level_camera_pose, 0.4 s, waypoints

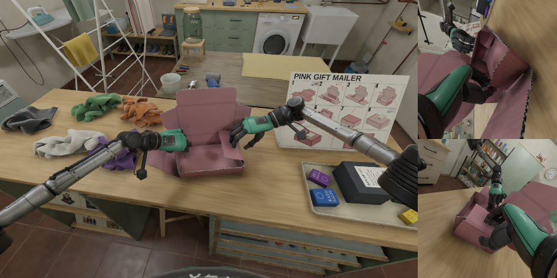R 117 488 420, -38 92 -5, -92 -39 -11, 37, tips 15 21 125, 21 72 125, 4 73 125, -12 74 122, -27 75 109. L -102 523 437, 10 83 55, -99 14 -4, 0, tips 18 -42 123, 25 -55 126, 7 -51 124, -10 -43 56, -22 -42 51. Base. Head 0 46. Camera 572, 0 73 68, 100 0 0
R529622355462592495408461489037t500500500i500500500m500500500r500500500l500500500 L474631359510583555401514496000t500500500i500500500m500500500r500500500l500500500 B500500500 E500500

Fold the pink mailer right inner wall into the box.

R535624356462593497408462489038i501503501 L475631359510583554401514497000t502466481i494520490m497515490 E501500
